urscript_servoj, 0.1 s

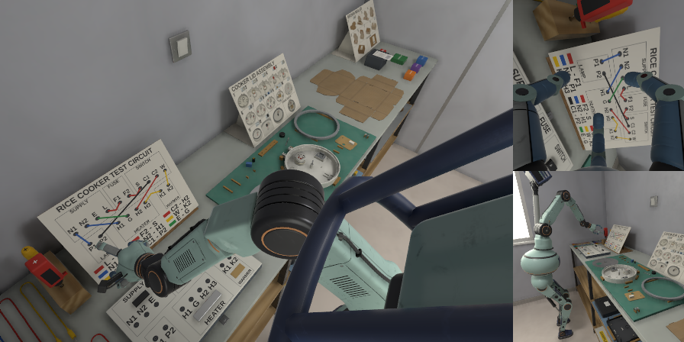R joints -29 30 109 39 -30 19, 607 265 210, 84 14 -52, 47 -67 58, 81, tips 0 -51 147, 41 24 147, -41 23 147. Torso joints 283. Base. Camera 106 337 967, 39 -54 -74, -79 -62 4
servoj([-0.5083, 0.5275, 1.9101, 0.6877, -0.5297, 0.3333])
rq_move(110)
set_thumb([0.000, -0.051, 0.147])
set_index([0.041, 0.024, 0.147])
set_middle([-0.041, 0.023, 0.147])
set_torso([0.283])
set_base([0.000, 0.000, 0.0000])

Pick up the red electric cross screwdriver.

servoj([-0.5934, 0.6016, 1.7981, 0.8401, -0.6480, 0.4629])
rq_move(109)
set_thumb([0.000, -0.048, 0.146])
set_index([0.043, 0.025, 0.147])
set_middle([-0.042, 0.025, 0.147])
